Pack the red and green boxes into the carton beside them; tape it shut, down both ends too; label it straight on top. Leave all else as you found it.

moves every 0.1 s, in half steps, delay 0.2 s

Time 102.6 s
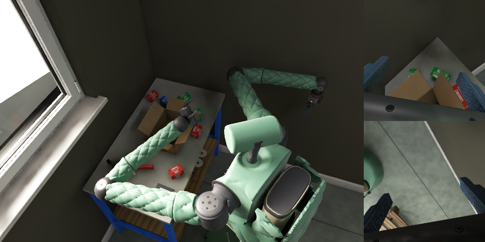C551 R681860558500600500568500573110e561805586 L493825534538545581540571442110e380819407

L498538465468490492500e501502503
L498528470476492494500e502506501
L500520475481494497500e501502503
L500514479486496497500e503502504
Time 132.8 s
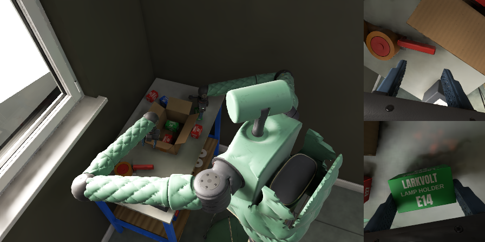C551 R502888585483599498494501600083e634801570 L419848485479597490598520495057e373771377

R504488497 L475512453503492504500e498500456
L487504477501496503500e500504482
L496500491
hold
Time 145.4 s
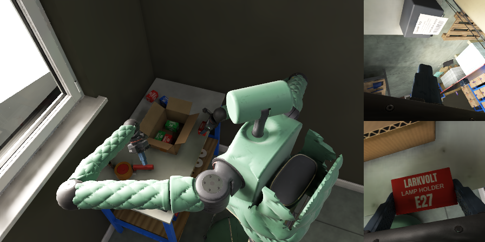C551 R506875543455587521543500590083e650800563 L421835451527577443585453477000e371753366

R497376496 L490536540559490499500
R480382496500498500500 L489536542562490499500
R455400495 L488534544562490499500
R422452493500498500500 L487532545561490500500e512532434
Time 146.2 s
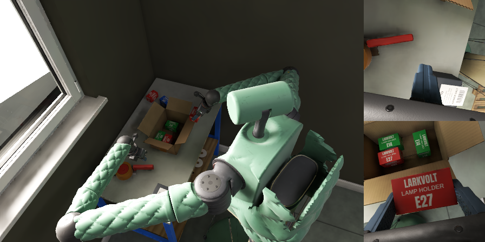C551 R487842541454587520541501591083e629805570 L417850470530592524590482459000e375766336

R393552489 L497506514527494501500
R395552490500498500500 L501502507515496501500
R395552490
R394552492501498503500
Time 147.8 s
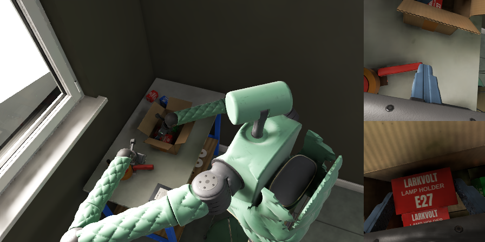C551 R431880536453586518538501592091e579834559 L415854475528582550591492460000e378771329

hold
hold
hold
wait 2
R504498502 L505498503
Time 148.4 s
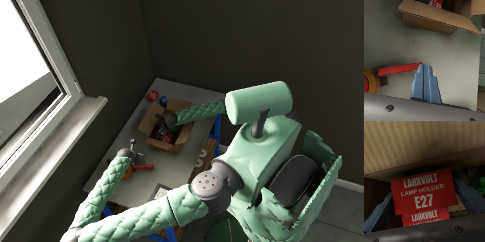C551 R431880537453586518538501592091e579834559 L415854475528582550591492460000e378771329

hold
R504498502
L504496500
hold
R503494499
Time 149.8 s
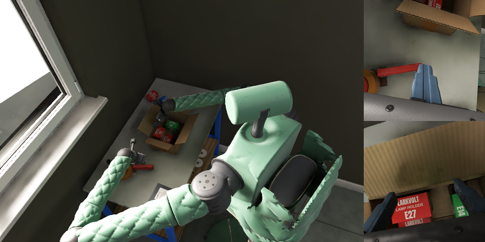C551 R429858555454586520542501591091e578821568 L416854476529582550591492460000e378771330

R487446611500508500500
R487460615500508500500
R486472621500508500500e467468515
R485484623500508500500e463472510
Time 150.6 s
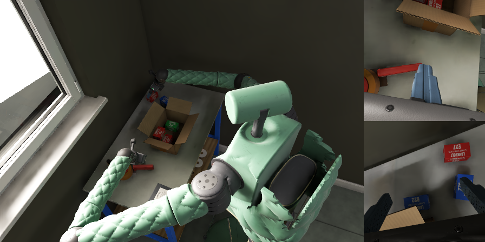C551 R421843606457587525552501585110e569807574 L416854476528582550591492460000e378771330

R488540604502510501500
R491574577502510501500
R497604544503510499500
R501618519503508499500e453536469
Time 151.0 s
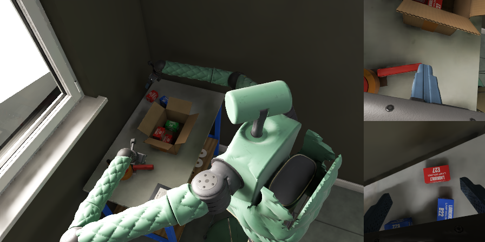C551 R417850631458587527557501582110e560806573 L416854476528582550591492460000e378771329

R503616504502508501500e458536469
R505590498
R505566494500504500500
R504528497
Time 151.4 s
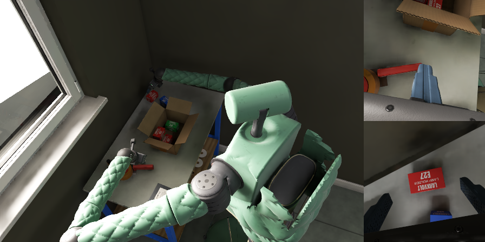C551 R417875635461587530562501579110e556814568 L416854476528582550591492460000e378771329

hold
R503498499
hold
R502500501
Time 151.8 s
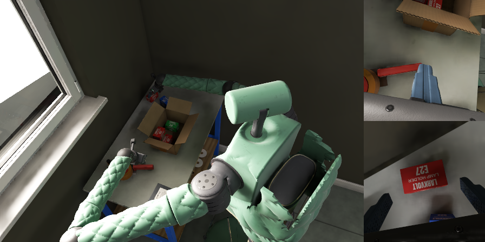C551 R417881635461587531563501578110e555815566 L416854476528582550591492460000e378771329

R495514504
R488530510
R486538513502498501500
R485538515
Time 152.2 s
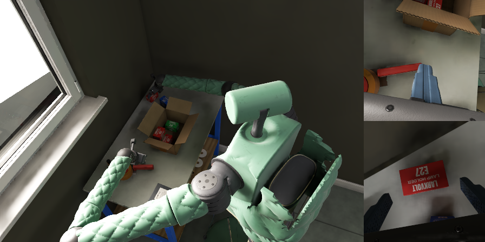C551 R415885636461587530563501578110e551816565 L416854476528582550591492460000e378771329

R486536513
R490528511
R495516504
hold
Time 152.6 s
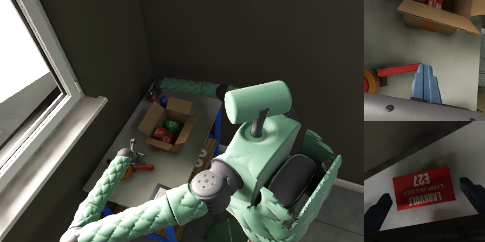C551 R412893639461587531562500578110e543817561 L415854476529582550591492460000e378771329

hold
R504496500500500500471
hold
hold
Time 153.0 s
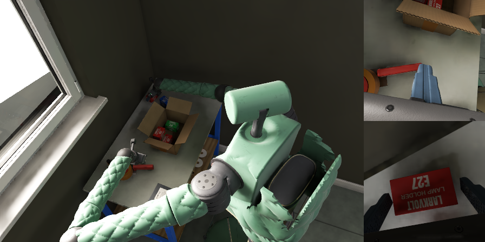C551 R412894639461587531562500578106e542817561 L416854476528582550591492460000e378771329

hold
R504494497
R511480492500500500496
R522464484
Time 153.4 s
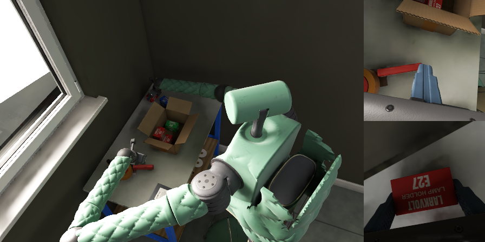C551 R412894639461587531562500578084e542817561 L415854476529582550591492460000e378771329

R531460480
R534468479e524496510
R521480486
R507490495
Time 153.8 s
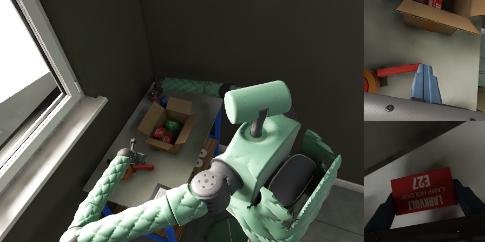C551 R417887635461587531562500578083e553817565 L416853476528582550591492460000e378770329

hold
hold
R505472498498506499500
R512442495498514499500
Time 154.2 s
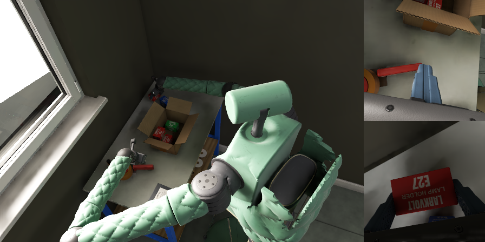C551 R417887635461587531562500578083e553817565 L415854476529582550591492460000e378770329

R518410491496522498500 L505496498500500500500
R522390489495530497500
R525376486495534497500e494464520
R526382477495534497500e492464519
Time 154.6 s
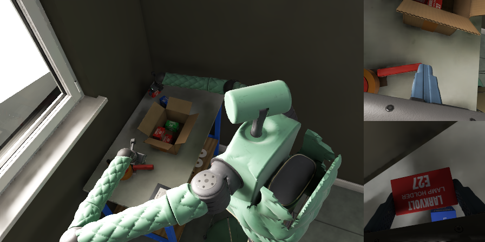C551 R420869633467588535574501567083e558813569 L416854476529582550591492460000e378770329

R533390459495538497500e495474513
R538410432495540497500e500490504 L502496501
R543444410499538497500e504508497
R548472392501538498500e507522490
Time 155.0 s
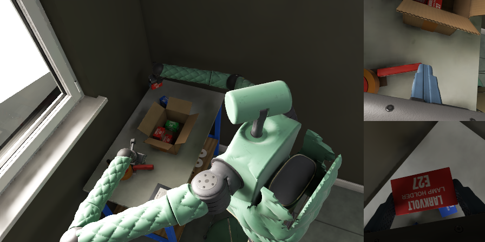C551 R427846624479590539590502544083e562808573 L415854476529582550591492460000e378771329

R549490381501536498500
R547498380501534498500
R546502382499534497500
R546500382501534498500e488538476
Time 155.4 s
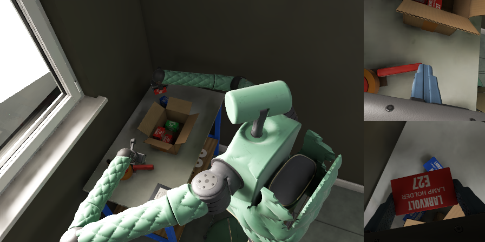C551 R437842599491589544598501518083e567814570 L416853476529582550591492460000e378771329

R547500380501534498500e486538475
R547506385501534498500e481544467
R545530393503538499500e480538469
R537560409504542497500e482494500
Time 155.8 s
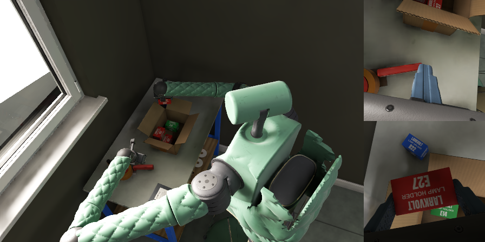C551 R446843574503589546600500493083e567823565 L415854476529582550591492460000e378771329

R523590447505538498500e478456525
R513606484504532500500e478468516
R508602497502522501500e483504493
R504584500502510501500e489522483
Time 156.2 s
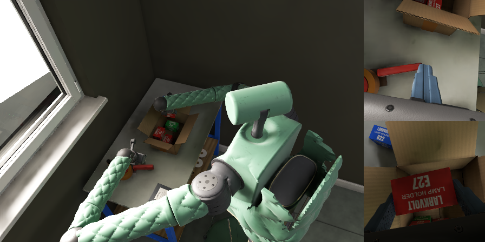C551 R451860561517586547594500466083e564819567 L416854476529582550591492460000e378771330

R505562498e490522484
R504546497
R504536497
R503528499500500500510
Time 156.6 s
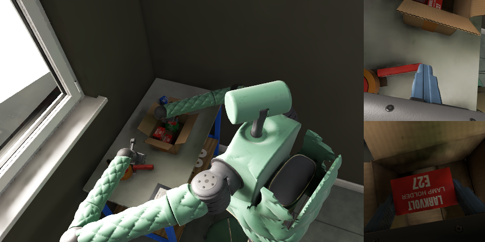C551 R452876561519586547592501461083e565823564 L416854476529582550591492460000e378771330

R502516501500500500508
R502504501
hold
hold
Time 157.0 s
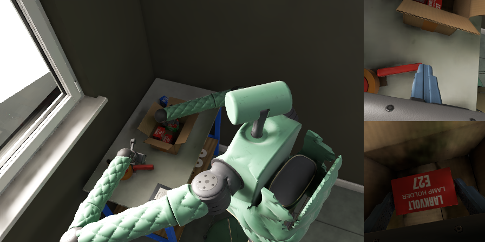C551 R451880561519586547592501461091e564825563 L415854476529582550591492460000e378771330

hold
R503476499 L509506514
R504454500 L515514528
R507442504495492502500e501474519 L521524545
R509438509491480504500e516464526 L527534560e488528582
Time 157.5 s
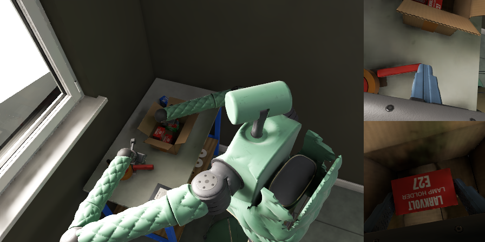C551 R451877561519586547592501461091e565823564 L416855478529582550591492460000e377772333

R512438515486466506500 L529536565500502500500
R518444516480456508519 L528532562
R521444516477450508500 L523524546
R519442515477448508500 L516514529
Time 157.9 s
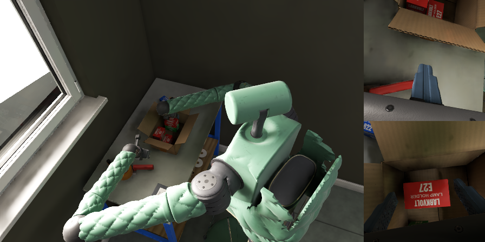C551 R453864564507590542598501480091e575815571 L421863491530582549591492459000e375778349

R519442515477450508500e557456525 L510506512
R521448516479450509500e556458523 L505500503
R524454519481448510500e563464517
R529464522484448514500e564470511
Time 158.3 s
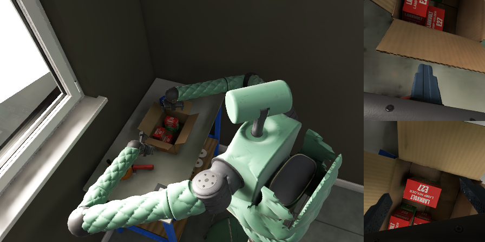C551 R457852567488596525598508518110e590805577 L424866497529582550591492459000e375781354

R533476531486450518500
R539488534490450519500
R542492536491450522500
R540496535492450523500
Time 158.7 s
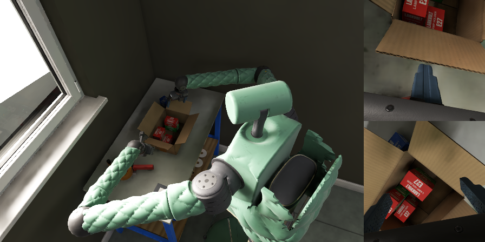C551 R464846573471595506582522553110e609798578 L424866497529582550591492459000e375781354

R536502530494450524500
R529508522494454524500
R517526507496464520500
R500542491499476515500
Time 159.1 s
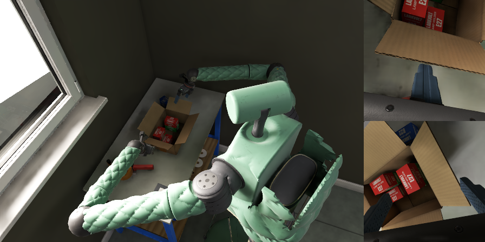C551 R472846581456589486551538577110e624795576 L424866497529582550591492459000e375781354

R493546483501488507500
R494538481
R498518487
R499504493500500500500
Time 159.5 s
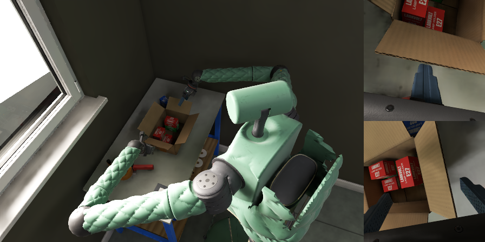C551 R472856579450584478535543583110e625799574 L424866497529582549591492459000e375781354

hold
hold
hold
hold
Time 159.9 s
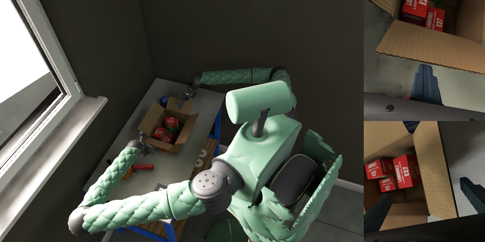C551 R472857579450584478535543583110e625800574 L424866497529582550591492459000e375781354

L498498495
R498496495
L498498495
L500498496
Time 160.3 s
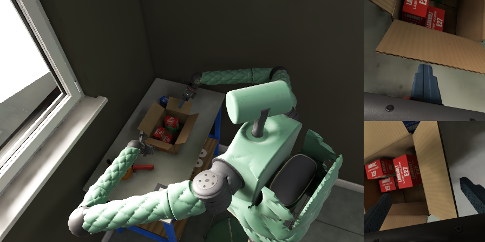C551 R472857578450584478535543583110e625800574 L424866497529582549591492459000e375781353

hold
hold
R497492489e482502504 L503492506
R492488480 L508486515
R490480477 L510478519
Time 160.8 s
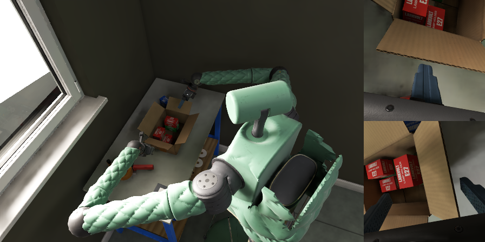C551 R472857578450584478535543583110e625799574 L424866497529582549591492459000e375781354

R490472472 L511470522e496490534
R488466467 L513464527
R486468461 L515466531
R485470456 L516472533
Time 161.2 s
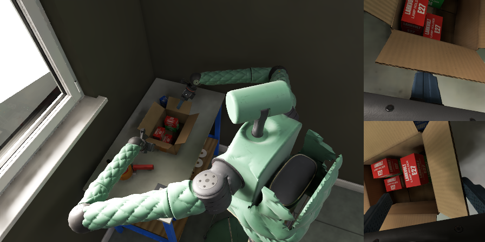C551 R470853573450584478535543583110e623798575 L426861502529582550591492459000e375779359

R483474455 L517474536
R482480452 L517482541
R480484451 L519490542
R480492449 L521500542e505510559
